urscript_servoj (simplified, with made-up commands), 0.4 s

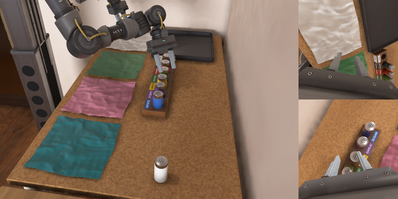R joints 27 20 -45 93 12 -104 85, 553 -269 125, 26 -43 -87, -86 -51 -1, 52. L joints -4 23 -43 133 10 -98 90, 336 161 134, 34 -5 -94, 74 -61 30, 40. Torso joints 906. Base. Camera 503 -1211 677, -2 80 -61, 100 3 0
right: servoj([0.4758, 0.3493, -0.7890, 1.6161, 0.2106, -1.8095, 1.4835])
right: rq_move(135)
left: servoj([-0.0683, 0.4083, -0.7495, 2.3171, 0.1812, -1.7102, 1.5715])
left: rq_move(162)
set_torso([0.906])
set_base([0.000, 0.000, 0.0000])

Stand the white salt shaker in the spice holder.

right: servoj([0.3581, 0.4426, -0.5719, 1.6693, 0.2055, -1.7143, 1.2921])
right: rq_move(102)
left: servoj([-0.0675, 0.4090, -0.7506, 2.3173, 0.1794, -1.7108, 1.5743])
set_base([0.000, 0.000, -0.0001])
